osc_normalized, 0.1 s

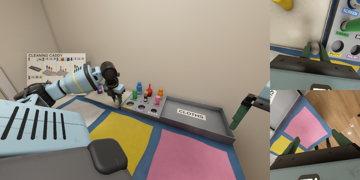R 498 19 203, 0 0 -100, 0 -100 0, 110. L 396 552 39, 19 11 -98, 49 -87 0, 29. Base. Head 55 30. Camera 190 74 407, 50 71 -50, 82 -57 0

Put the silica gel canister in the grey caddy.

[0.000, 0.000, 0.000, 0.000, 0.000, 0.000, -1.00, 0.000, 0.000, 0.047, 0.000, 0.000, 0.000, 0.54, 0.000, 0.000, 0.000, 0.000, 0.000]
